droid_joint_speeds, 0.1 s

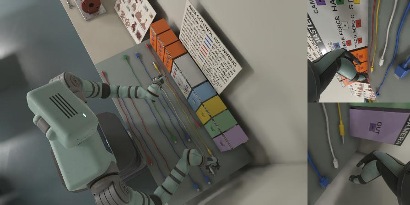R joints 15 28 -19 96 1 -89 35, 493 -392 901, 3 -77 -63, 100 3 1, 20, tips 13 16 104, 13 61 105, 5 37 63. L joints 21 11 -29 92 -5 -106 45, 488 244 900, 1 77 -64, -100 1 0, 18, tips 13 -17 105, 13 -59 105, 5 -36 62. Torso joints 345. Base. Camera 195 -235 2058, 16 28 -95, 88 -48 1

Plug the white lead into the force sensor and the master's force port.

[0.01, -0.04, -0.06, -0.25, -0.12, 0.19, 0.12, 0.82, 0.000, 0.000, 0.000, 0.000, 0.000, 0.000, 0.000, 0.000, 0.000, 0.01, -0.02, -0.07, -0.28, -0.13, 0.16, 0.15, 0.78, 0.000, 0.000, 0.000, 0.000, 0.000, 0.000, 0.000, 0.000, 0.000, 0.000, 0.000, 0.000, 0.00]
